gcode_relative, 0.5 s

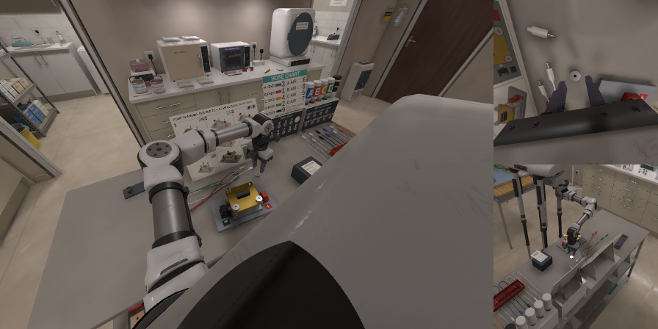R 587 -464 61, 0 1 -100, -100 -1 0, 36. Base. Camera 230 -56 600, 53 -49 -69, -68 -73 0

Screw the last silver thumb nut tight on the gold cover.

G91 G1 X0.4 Y0.3 Z-11.3 A-0.1 B-0.2 C3.6 S36.2
